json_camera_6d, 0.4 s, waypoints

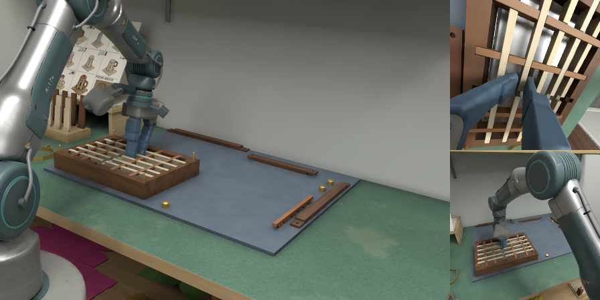R -251 12 1336, -17 98 14, -53 3 -85, 15. Base. Camera 506, 6 -95 -32
{"arm": {"position": [-0.251, 0.012, 1.336], "rotation": [0.833, 0.213, -0.510, -0.527, 0.031, -0.849], "gripper": 0.015}, "base": [0.000, 0.000, 0.000]}

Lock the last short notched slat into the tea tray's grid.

{"arm": {"position": [-0.248, -0.001, 1.330], "rotation": [0.829, 0.214, -0.517, -0.535, 0.028, -0.845], "gripper": 0.015}, "base": [0.000, 0.000, 0.000]}
